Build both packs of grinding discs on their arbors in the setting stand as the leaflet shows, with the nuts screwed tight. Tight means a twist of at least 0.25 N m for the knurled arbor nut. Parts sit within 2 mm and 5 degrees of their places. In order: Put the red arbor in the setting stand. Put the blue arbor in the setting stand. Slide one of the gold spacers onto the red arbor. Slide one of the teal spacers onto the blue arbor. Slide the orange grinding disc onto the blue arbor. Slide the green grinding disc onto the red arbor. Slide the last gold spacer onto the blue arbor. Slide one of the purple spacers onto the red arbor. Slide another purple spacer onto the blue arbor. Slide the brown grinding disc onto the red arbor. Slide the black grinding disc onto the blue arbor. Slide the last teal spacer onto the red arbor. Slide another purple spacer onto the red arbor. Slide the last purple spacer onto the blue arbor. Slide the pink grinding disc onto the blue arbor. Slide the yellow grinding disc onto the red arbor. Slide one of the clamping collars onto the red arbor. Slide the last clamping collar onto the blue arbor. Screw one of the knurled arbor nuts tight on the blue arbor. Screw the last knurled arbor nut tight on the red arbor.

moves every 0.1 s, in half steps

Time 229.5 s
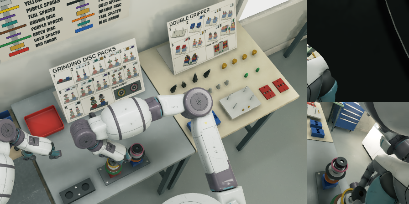C561 R498879380498600499597501475017t524532633i525583635m508556578e574823420 L428869374501600500401501489029t524476633i525408635m509446592e407840270

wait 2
R500500500
R500504503498500499500
R501506506
R499506504
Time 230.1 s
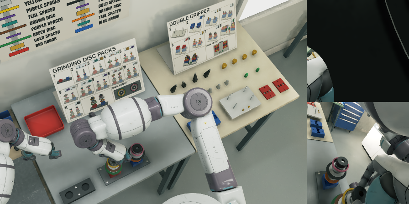C561 R498880381499600499597501475017t524532633i525583635m508556578e574824421 L428869374501600500401501489029t524476633i525408635m509446592e407840270

R500506500e501496498
R501508498e501496498
R501508498
R500510500
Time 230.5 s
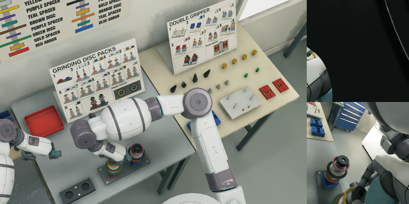C561 R498882381499600499597501475017t524532633i525583635m508556578e574823421 L428869374501600500401501489029t524476633i525408635m509446592e407840270

R499512502
R500512500
R500506500
hold
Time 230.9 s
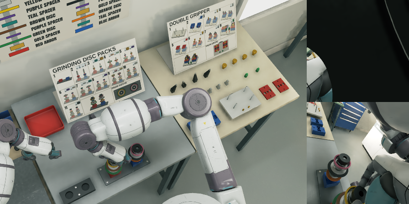C561 R498884381499600499597501475017t524532633i526583635m508556578e574825421 L428869374501600500401501489029t524476633i525408635m509446592e407840270

hold
R500498500500508500500
R499498502500544500500t502515494i503484493e522492505
R497498503500584500500t502517493i503483492e545486511
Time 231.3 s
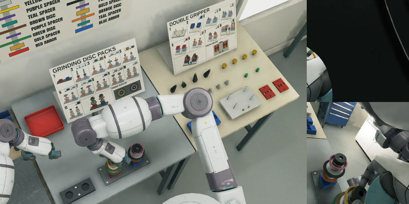C561 R498884380499600499593500463017t524532633i526583635m508556578e575825422 L428869374501600500401501489029t524476633i525408635m509446592e407840270

R497498503500606500500e566490518
R497498503499610502500e578512528
R498500506499612502500e595550542
R499500507497612500500
